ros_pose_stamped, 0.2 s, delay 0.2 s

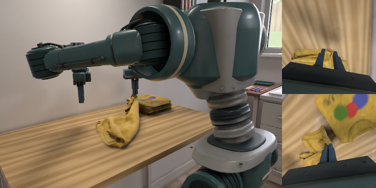R 523 -101 929, 0 0 -100, -41 -91 0, 2. L 528 195 947, 1 1 -100, 87 -50 0, 26. Base. Camera -342 607 1186, 74 -64 -23, -66 -75 -2
right_pose: {position: {x: 0.5230, y: -0.1010, z: 0.9294}, orientation: {x: -0.977, y: 0.212, z: 0.001, w: 0.001}}
right_gripper: {position: 0.0022}
left_pose: {position: {x: 0.5279, y: 0.1953, z: 0.9469}, orientation: {x: -0.865, y: -0.502, z: -0.006, w: 0.003}}
left_gripper: {position: 0.0264}
base: {forward: 0.0000, left: 0.0000, turn_left: 0.000}

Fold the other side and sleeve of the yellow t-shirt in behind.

right_pose: {position: {x: 0.5167, y: -0.1164, z: 0.9260}, orientation: {x: -0.972, y: 0.233, z: -0.002, w: -0.001}}
right_gripper: {position: 0.0034}
left_pose: {position: {x: 0.5364, y: 0.1584, z: 0.9340}, orientation: {x: -0.862, y: -0.507, z: 0.004, w: -0.006}}
base: {forward: 0.0000, left: -0.0001, turn_left: 0.000}
